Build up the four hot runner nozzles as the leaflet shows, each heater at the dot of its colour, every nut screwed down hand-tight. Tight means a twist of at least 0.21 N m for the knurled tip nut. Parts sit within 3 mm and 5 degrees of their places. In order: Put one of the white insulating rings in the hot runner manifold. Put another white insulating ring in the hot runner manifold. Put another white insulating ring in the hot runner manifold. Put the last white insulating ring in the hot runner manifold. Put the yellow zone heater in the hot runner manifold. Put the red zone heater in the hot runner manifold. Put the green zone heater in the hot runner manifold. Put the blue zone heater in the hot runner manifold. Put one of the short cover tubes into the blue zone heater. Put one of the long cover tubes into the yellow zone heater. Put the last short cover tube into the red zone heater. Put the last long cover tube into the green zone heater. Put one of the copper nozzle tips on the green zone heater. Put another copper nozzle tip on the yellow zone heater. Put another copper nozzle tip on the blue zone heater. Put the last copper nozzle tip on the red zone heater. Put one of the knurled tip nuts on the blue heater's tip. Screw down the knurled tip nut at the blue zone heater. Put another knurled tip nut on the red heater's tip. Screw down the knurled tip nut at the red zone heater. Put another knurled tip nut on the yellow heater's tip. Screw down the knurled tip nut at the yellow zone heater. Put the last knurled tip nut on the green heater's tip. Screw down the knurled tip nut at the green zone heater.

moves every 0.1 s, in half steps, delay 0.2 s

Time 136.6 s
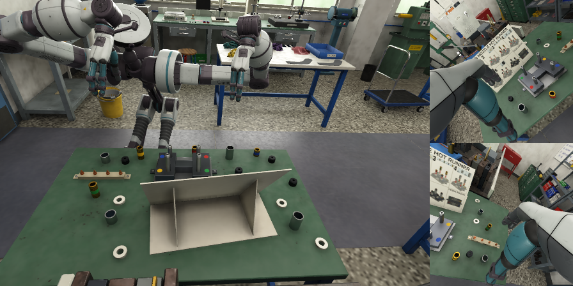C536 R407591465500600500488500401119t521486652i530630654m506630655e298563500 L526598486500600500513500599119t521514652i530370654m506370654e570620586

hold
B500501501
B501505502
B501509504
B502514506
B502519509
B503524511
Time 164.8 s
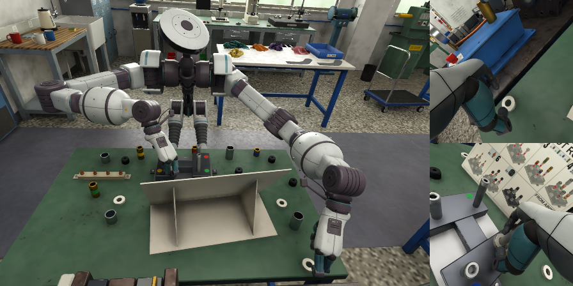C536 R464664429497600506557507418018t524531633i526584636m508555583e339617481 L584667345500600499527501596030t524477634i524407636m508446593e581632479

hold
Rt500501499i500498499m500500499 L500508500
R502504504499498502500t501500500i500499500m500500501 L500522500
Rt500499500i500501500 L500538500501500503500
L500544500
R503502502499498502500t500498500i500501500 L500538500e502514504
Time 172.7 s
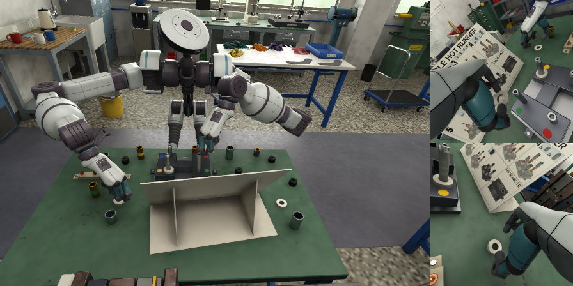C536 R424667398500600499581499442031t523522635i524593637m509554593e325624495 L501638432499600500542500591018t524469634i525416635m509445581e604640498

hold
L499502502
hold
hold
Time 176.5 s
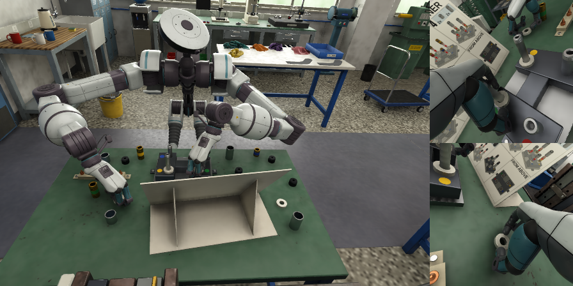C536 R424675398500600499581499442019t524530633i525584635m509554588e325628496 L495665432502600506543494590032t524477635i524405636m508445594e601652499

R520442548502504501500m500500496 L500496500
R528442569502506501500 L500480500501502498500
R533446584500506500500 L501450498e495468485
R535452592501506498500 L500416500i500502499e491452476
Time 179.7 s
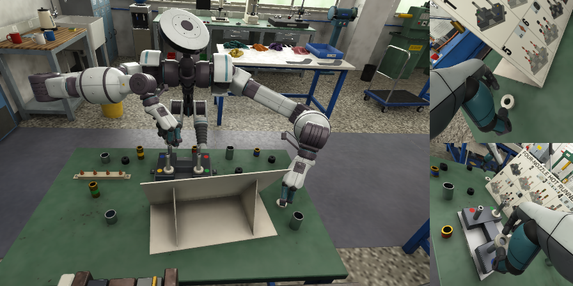C536 R462646452500600499571499429019t524530633i526584635m509554581e330611490 L577667404499600501543500590030t524477635i524407637m508446593e624648528

hold
hold
hold
R501506498502500504500 L500514500
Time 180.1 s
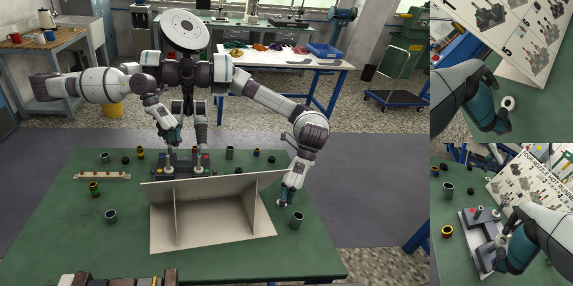C536 R462647452501600499571499429019t524530633i526584635m509554581e330611490 L576667404499600499543501590030t524477635i524407637m508446593e624648528

R503514499506500506500 L500530500
R503520499 L500542500
R500524500503502502500 L500540500e504506509
R497536501 L499532502
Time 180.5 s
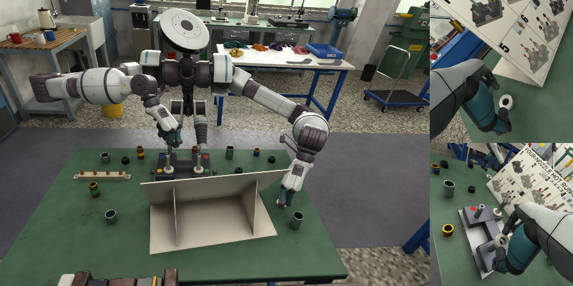C536 R462648452498600502571503429019t524530633i526584635m509554581e331611489 L576671404499600499543501590030t524477635i524407637m508446593e624649529

R500548500 L500520500
R500558500e496524502 L500512500
R500558500e492522505
R499544502 L500502500
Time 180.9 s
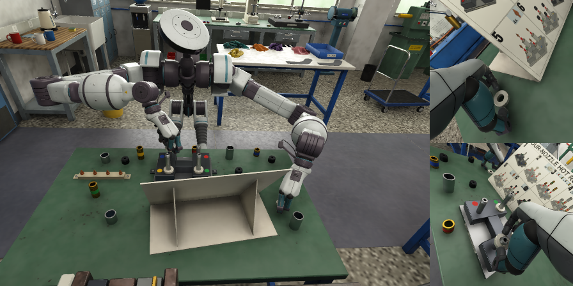C536 R462656452498600503570504429019t524530633i526584635m509554581e331614489 L576677404499600499543501590030t524477635i524407637m508446593e625651530

R501536503
hold
R502508504
hold
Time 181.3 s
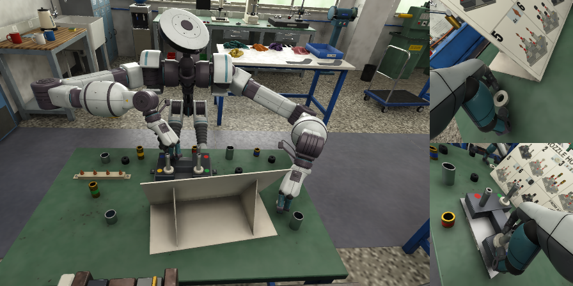C536 R462665452498600503570504429018t524531633i526584635m509554580e331618489 L576677404499600499543501590030t524477635i524407636m508446593e625651531

Li500499500
Rt500501500i500497499m500501500 Lt500498499i500501499
Ri500499500m500501500 Lt501495499i501504499
Rt500499500i500501500m500500501 L500502500t501495498i501505499
Rm500499500
Rt500498500i500501500 Li501505500
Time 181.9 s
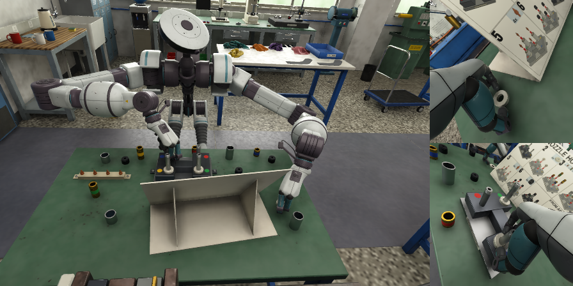C536 R462665452498600503570504429019t524531633i526584635m509555580e331618489 L576677404499600499543501590028t524475634i524408636m508446593e625651531

Rt500498500 Lt500497500i501505500
Rt500496500i500503499 Li500505500
Rt500493502i499507500m500499504 Lt500500501i499500500
Ri499507501m500500507 Lt500500499i500502499m500500499
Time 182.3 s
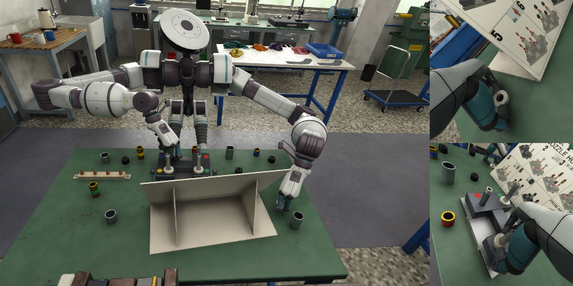C536 R462665452498600503570504429021t524529633i526586636m508555580e331618489 L576677404499600499543501590021t525471633i526414635m508446593e625651531

Rt500497502m500500508 Lt500498499i501503499m500501496
Ri499502501m500501513
R502502501499498502500i499502501m500501512 L500492500t500497499i501504499m500500496
Rm500501510 L502482501t500497499m500500496
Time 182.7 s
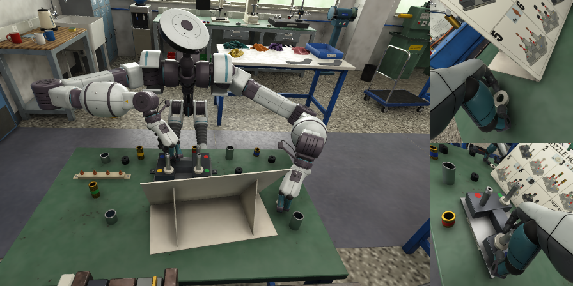C536 R462665452498600503570503429030t524522635i525592636m508554585e330618489 L576677404499600499543501590020t524471633i525415635m508446591e625651530

R502502501499498502500m500501506 L506470509m500500496
Ri499503502 L513464520m500500496
R502502501499498502500m500501503 L530462547t500497499i500504499m500500496
R502500501 L548464572
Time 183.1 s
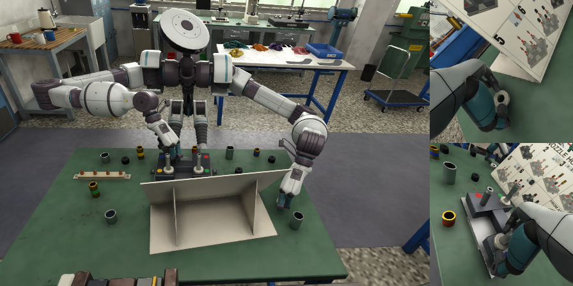C536 R462665452498600502571503429030t524522635i524592636m508555597e330618490 L577674404499600499543501590017t525469633i526416635m508446586e625650531

R502488501i499503502 L555468590m500499498
R503470502502502501500i499503501 L545470598
R502440501i500501500m501500499 L513470597
R502420501499502502500i500499499m501499498e506458494 L478468592
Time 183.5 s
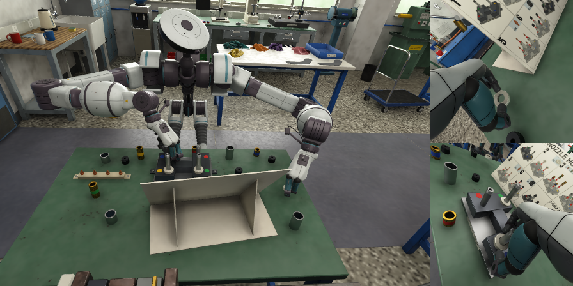C536 R462664452498600502571503430032t524522635i524594638m508556600e330618490 L585667417500600499543501590017t525469633i525416635m508446582e632644543

R494418501497500501500m501499493e502456501 L438468577e516462547
R483432501500496500500m500499493e490470513 L412468559
R453452499500492500500e463488538 L393472540
R426470502498488499500e440502564 L386478529
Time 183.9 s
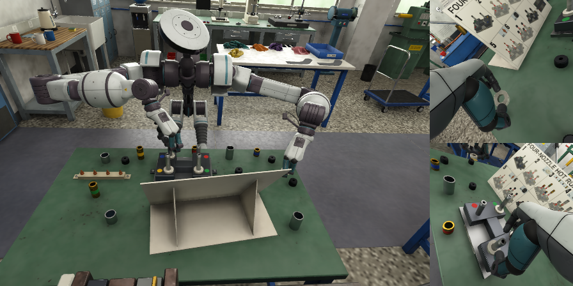C536 R462650452498600502570503429032t524523635i524594637m509555598e331612489 L582661436500600498543501590018t525469633i525416635m508445582e638636559

R405484502499486497500i500499500e426510586 L383476522
R398488505498486496500e423514598 L383476522
R405494505499486497500 L384476520
R420498505499488497500 L384480520
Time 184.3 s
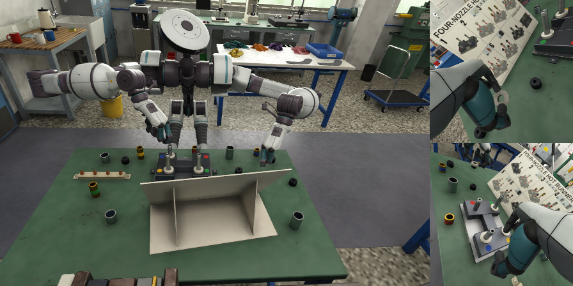C536 R449643453498600500576501435031t524523635i524594637m509555593e321611501 L560656443500600499543501590018t525469633i525416635m508445582e636637553

R443498500500492500500 L386480517
R462498500500496500500 L386480517
R481500500 L385478519
L385478519e444508397
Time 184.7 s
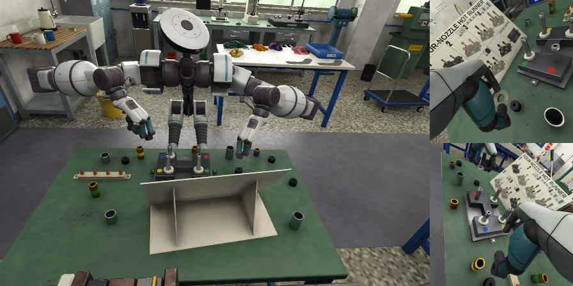C536 R432642454500600499581499441031t524523635i524593637m509555593e310614517 L536651447500600499543501590018t525469633i525416635m508445582e630642538

L385478519e437502396
L387480520e431498399
L395484518e430498408
L408492516e437498423
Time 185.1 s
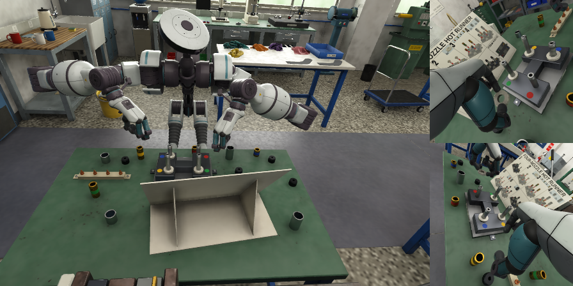C536 R430642454500600499581499442031t524523635i524593637m509555593e309614519 L513647451500600499543501590018t525469633i525416635m508445582e619644517

L437504511
L464512506
L486512503
hold
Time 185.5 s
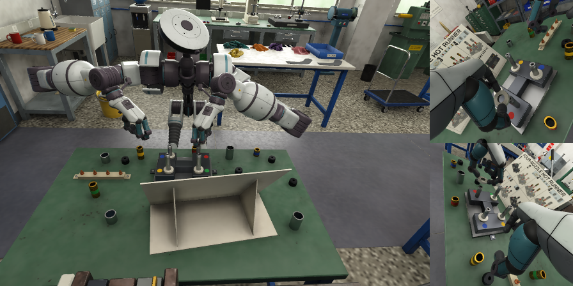C536 R430642454500600499581499442031t524523635i524593637m509555593e309614519 L495645454500600499543501590018t525469633i525416635m508445582e606644502

hold
L500500500
hold
hold
Rt500500501i500501502m500500501
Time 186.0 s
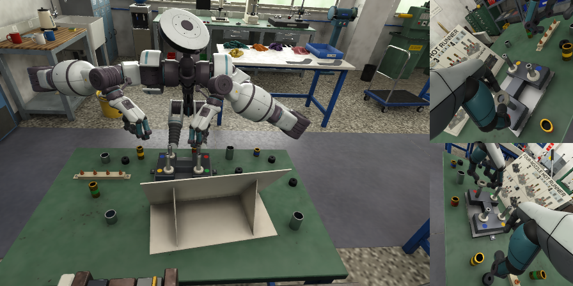C536 R430642454500600499581499442031t524523635i524593637m509555593e309614519 L493647455499600499543501590018t525469633i525416635m508445582e605645501

Rt500494508i501509510m499501514
Rt502481516i502523516m498513538
Rt499471516i506530514m499548556
Rt500472508i506521506m501571545
Rt497483501i507508501m502552522
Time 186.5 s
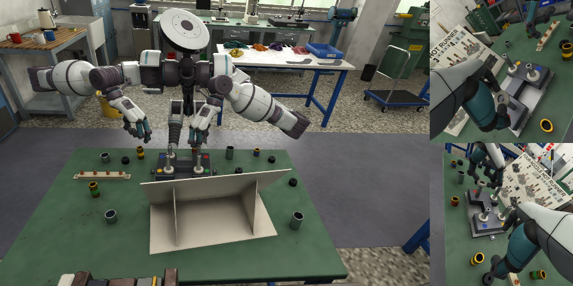C536 R430642454500600499581499442055t525510648i525611652m507560621e309614519 L493647455499600499543501590018t525469633i525416635m508445582e605645501

Rt497492498i505504499m502529502
Rt498497499i503506498m501513499
hold
hold
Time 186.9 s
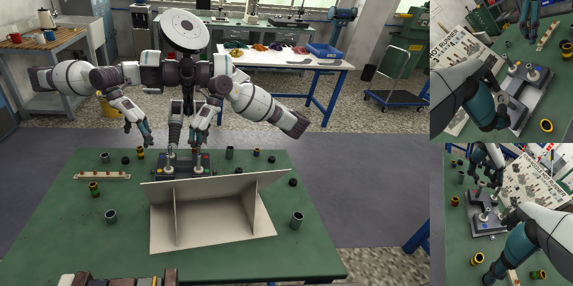C536 R430642454500600499581499442118t522487652i533627654m509623654e309614519 L493647455499600499543501590018t525469633i525416635m508445582e605645501

R499502502t500503501i500495501m500493500 L498504499506500499500
Rt500506501i500491501m500488500 L499506497509500496500
R498506503t500509501i500489501m500488500 L499510497510500495500
R500508504t500510500i500490500m500490500 L499514497510500495500
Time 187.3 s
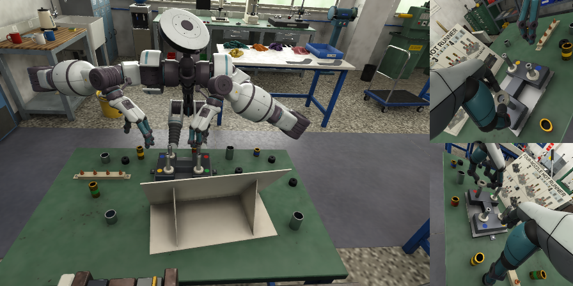C536 R430642454500600499581499442118t522488652i533626654m509626654e309614519 L493647455500600502543499590018t525469633i525416635m508445582e605645500

R499508506t500511500i500490500m500490500 L498518499
R498508508t499511500i500490500m500489500 L501524498
R496510510t500511500i500489500m500489500 L500538500
R498512511t500511500i500489500m500489500 L500556500
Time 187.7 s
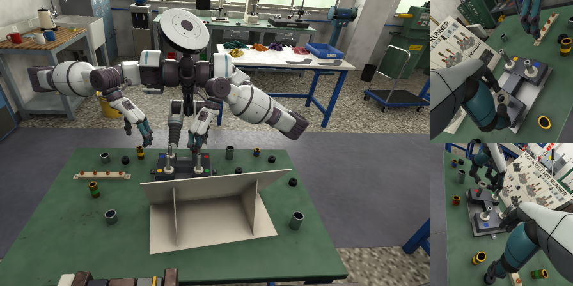C536 R429643455500600499581499442090t522501653i533612655m509612654e309615520 L493650454503600507543492590018t525469633i525416635m508445582e603645498

R496514510t500511500i500489500m500489500 L501558498
R495516511t500511500i500489500m500489500 L501552498
R497516512t500511500i500489500m500489500 L500538500
R497516512t500510500i500490500m500494500 L500526500
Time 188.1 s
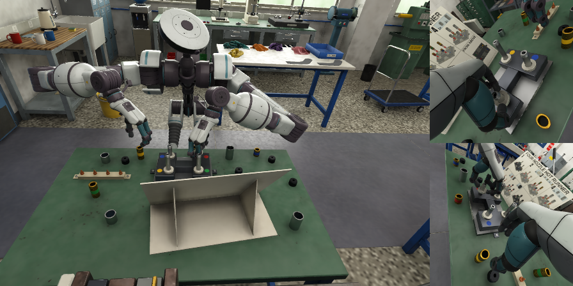C536 R429646457500600499581499442063t521515653i533598655m509598654e307615522 L493661454503600507543492590018t525469634i525416635m508445582e604650502

R496514510t500509500i500495500m500495500 L500514500
R496512510t500499500m500499500
R498510508t500502499i500497499m500496499
R498510508t500501500i500498500m500498500
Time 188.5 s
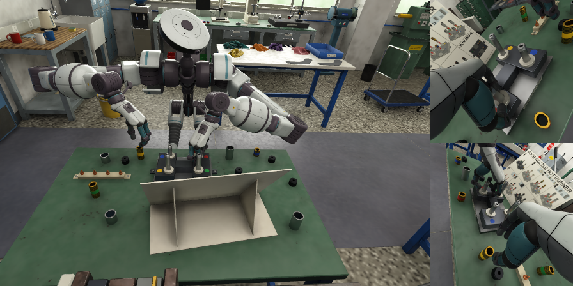C536 R428649459500600499581499442042t521526653i533588655m509589654e306616524 L493665454503600507543492590018t525469633i525416635m508445582e605654504

R497510505t500504500
R497510505t500500501i500501500m500501500
R500508504t500503500i500498500m500498500
R500506504t500501500i501500500m500499500
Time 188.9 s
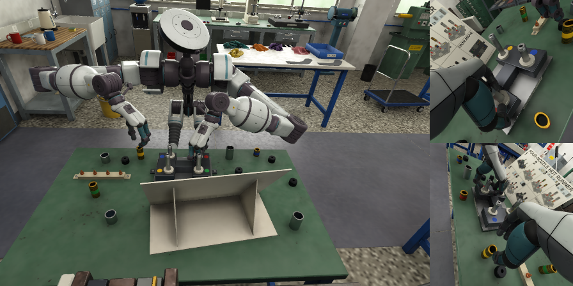C536 R428651461500600499581499442038t522527653i533586655m509586654e305617526 L493665454503600507543492590018t525469633i525416635m508445582e605654504

Rt500503500i500499500m500500501
R499502502t500501500i500501500m500501500
R500502500
hold
